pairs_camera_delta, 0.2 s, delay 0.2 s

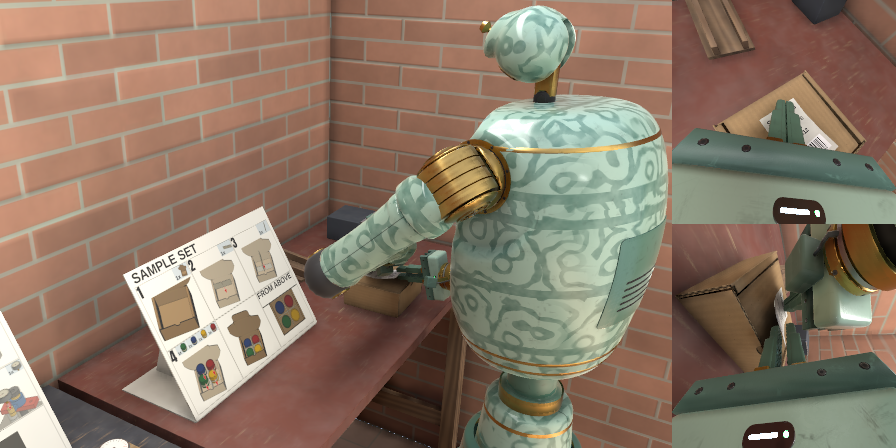R 165 120 1593, -76 -2 65, -20 -95 -25, 9. L 91 107 1636, -20 31 93, 97 -9 24, 0. Base. Camera 784, 1 -93 -37

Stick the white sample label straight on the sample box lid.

R: position x=+55 y=-19 z=+15 rotation rx=+0.1 ry=+0.0 rz=+0.0 grip=+1 | L: position x=+0 y=+2 z=+0 rotation rx=-0.3 ry=+0.0 rz=-0.1 grip=+5 | base forward=+0 left=+0 turn_left=+0.0
